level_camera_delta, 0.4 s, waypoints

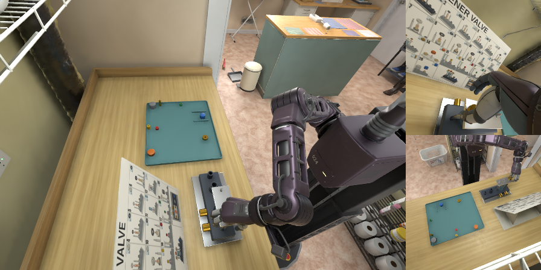R 115 549 152, -1 100 0, -97 -1 25, 44, tips 12 11 105, 20 67 105, 5 68 106, -8 34 56, -18 33 50. Base. Camera 723, 7 76 65, 100 -9 0

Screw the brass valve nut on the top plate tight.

R515501508500500500485t501513499i500493500m500493499r500500499l499500499 B500500500
